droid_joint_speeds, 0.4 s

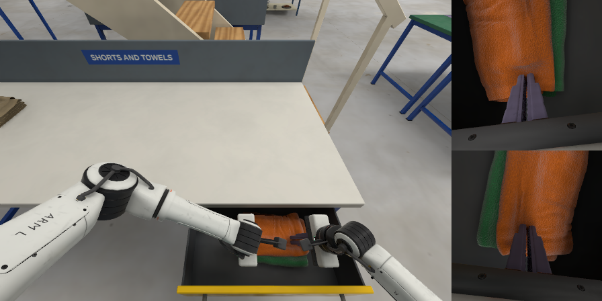R joints -15 37 -20 112 -149 65 -63, 328 -242 666, 24 18 -95, 97 0 25, 4. L joints 60 -1 -118 87 -138 62 20, 329 -77 665, 23 -12 -97, -97 0 -23, 4. Torso joints 390. Base. Head 0 49. Camera 147 0 1356, 65 0 -76, 0 -100 0

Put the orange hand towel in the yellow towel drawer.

[-0.08, -0.01, 0.03, 0.01, -0.14, -0.25, -0.01, 0.94, -0.01, -0.03, -0.06, 0.01, -0.27, 0.08, 0.16, 0.95, 0.000, 0.000, 0.000, 0.000, 0.00, 0.00]
